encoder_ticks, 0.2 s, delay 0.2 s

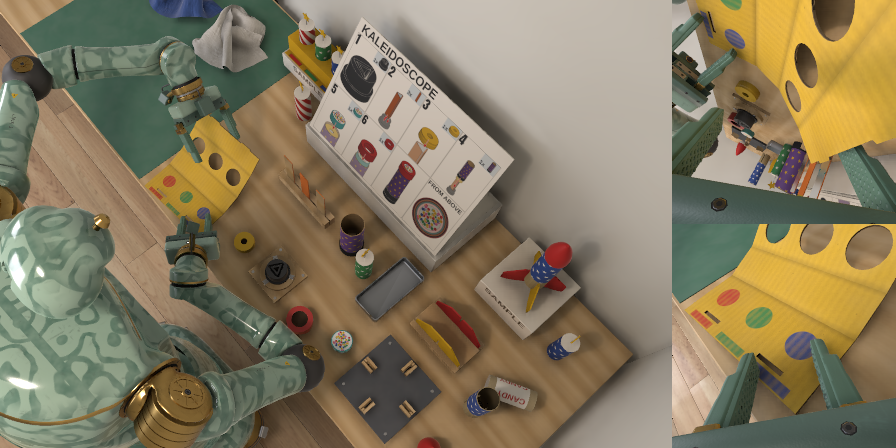R joints 54 17 -94 120 13 -72 -99, 373 120 17, 55 66 -51, 77 -64 0, 46. L joints 95 50 -96 83 -68 83 92, 515 182 108, -22 -70 -68, 96 -2 -29, 101. Torso joints 258. Base. Camera 198 -502 1416, 26 25 -93, 69 -72 -1
2662,2240,981,3410,2197,1224,922,46,3124,2616,955,2995,1272,2992,3094,101,258,0,0,2048

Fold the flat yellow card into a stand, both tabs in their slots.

2662,2236,977,3392,2219,1225,919,46,3132,2711,957,3122,1310,2914,3112,94,256,0,0,2048
